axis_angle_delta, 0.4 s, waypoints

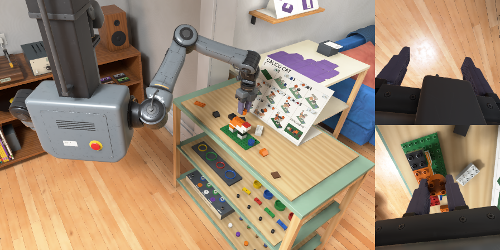R 330 -631 926, 0 -1 -100, 57 -82 1, 30. L 535 176 602, 0 0 -100, 0 -100 0, 94. Base. Camera -851 -429 1755, 78 5 -62, 8 -100 2

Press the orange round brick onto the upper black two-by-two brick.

right position: 1.2 4.6 -1.4; rotation: 0.04 0.01 1.00 5.5; gripper: 1.9
left position: 0.0 0.0 0.1; rotation: -0.91 -0.42 -0.01 0.1
